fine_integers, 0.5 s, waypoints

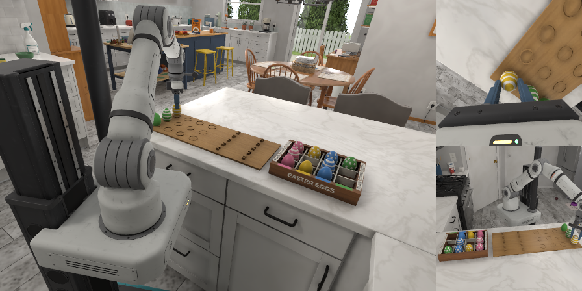R -23 644 65, 0 0 -100, 38 -93 0, 36. Base. Camera 322 -434 475, -11 87 -48, 99 15 6
-2318,64443,6520,-30819,-6054,-72,3580,0,0,0

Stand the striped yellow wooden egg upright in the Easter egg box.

5492,60027,9915,-30813,-6052,-67,3375,10,6,-4
